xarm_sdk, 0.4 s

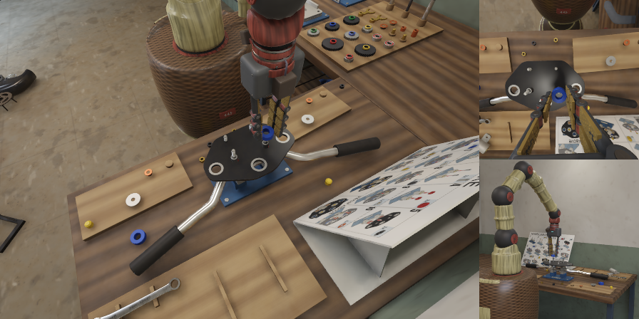R 495 -14 1020, -6 -1 -100, -5 100 0, 30. Camera 807 -197 1422, -54 20 -82, 43 90 -7
arm.set_servo_cartesian([495.2, -14.0, 1020.0, -179.8, -3.2, -176.9])
arm.set_gripper_position(195)

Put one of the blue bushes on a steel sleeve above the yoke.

arm.set_servo_cartesian([497.0, -14.2, 1010.7, -179.9, -7.2, -176.9])
arm.set_gripper_position(0)
